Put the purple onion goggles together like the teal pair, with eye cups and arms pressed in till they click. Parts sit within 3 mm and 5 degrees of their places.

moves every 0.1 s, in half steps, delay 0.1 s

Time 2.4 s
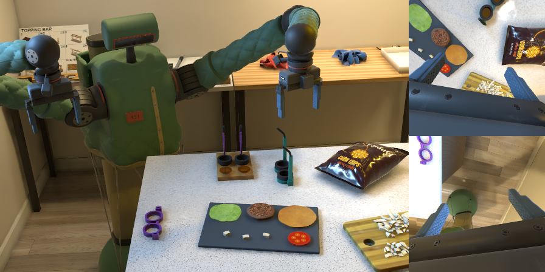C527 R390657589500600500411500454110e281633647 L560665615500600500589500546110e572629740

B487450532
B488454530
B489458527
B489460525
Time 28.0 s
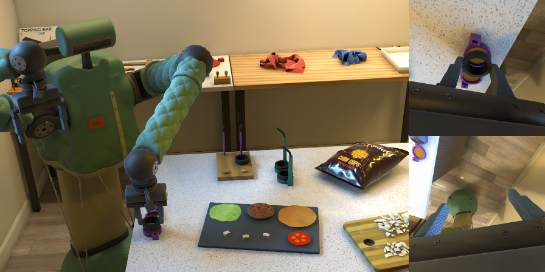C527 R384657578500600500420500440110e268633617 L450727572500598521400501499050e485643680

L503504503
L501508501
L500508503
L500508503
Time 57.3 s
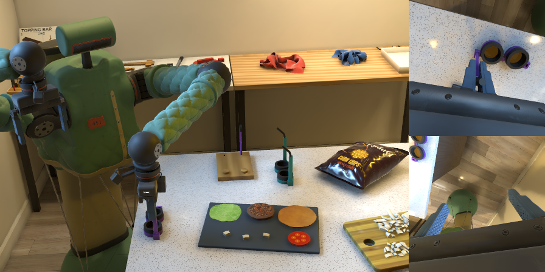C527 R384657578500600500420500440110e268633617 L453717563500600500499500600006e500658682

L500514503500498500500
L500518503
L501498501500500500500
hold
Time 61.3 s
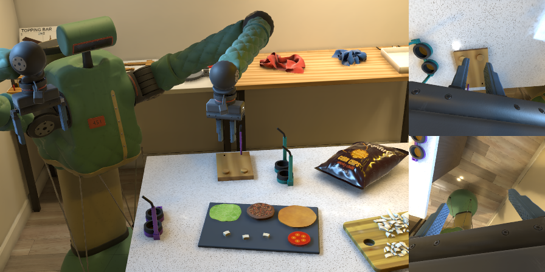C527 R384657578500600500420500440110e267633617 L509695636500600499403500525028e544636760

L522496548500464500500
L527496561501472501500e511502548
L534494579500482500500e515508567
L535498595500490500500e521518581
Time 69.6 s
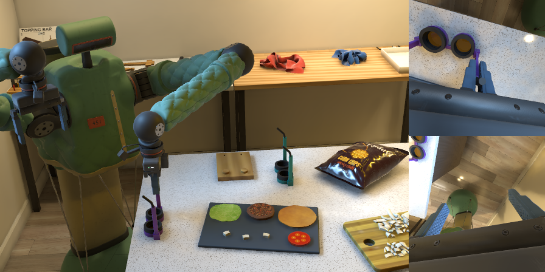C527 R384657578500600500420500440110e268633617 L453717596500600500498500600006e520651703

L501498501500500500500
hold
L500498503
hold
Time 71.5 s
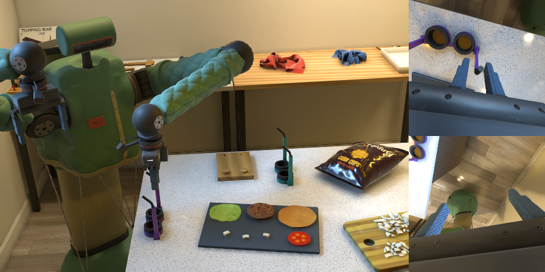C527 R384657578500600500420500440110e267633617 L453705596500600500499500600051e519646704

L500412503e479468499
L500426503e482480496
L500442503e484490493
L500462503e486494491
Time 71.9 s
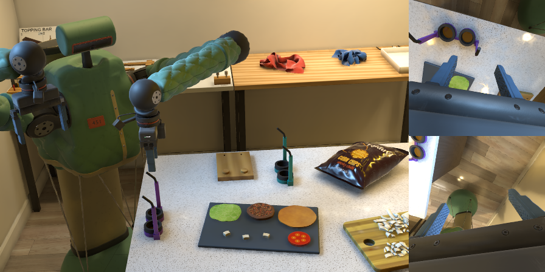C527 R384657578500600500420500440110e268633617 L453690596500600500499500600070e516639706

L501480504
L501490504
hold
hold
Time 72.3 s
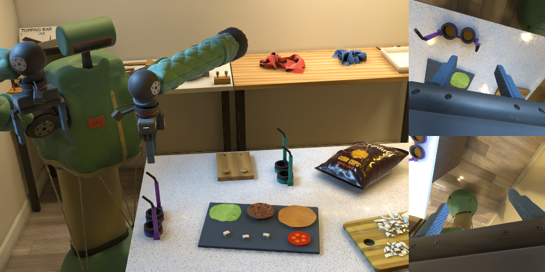C527 R384657578500600500420500440110e268633617 L453686596500600500498500600070e515637706

hold
hold
hold
hold
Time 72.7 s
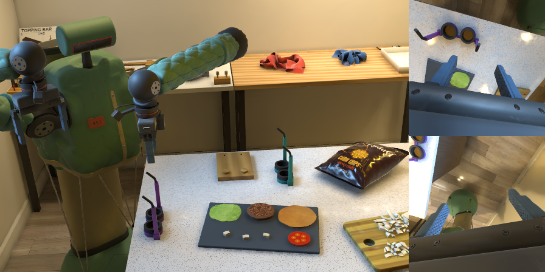C527 R384657578500600500420500440110e268633617 L453686596500600500498500600070e515637706

hold
hold
hold
hold
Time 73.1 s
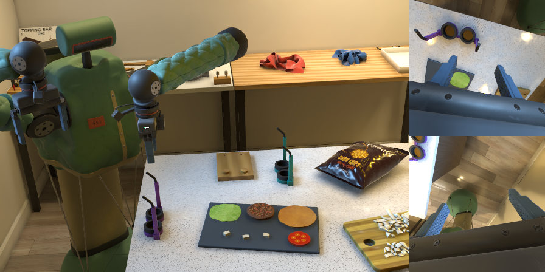C527 R384657578500600500420500440110e268633617 L453686596500600500498500600070e515637706

done
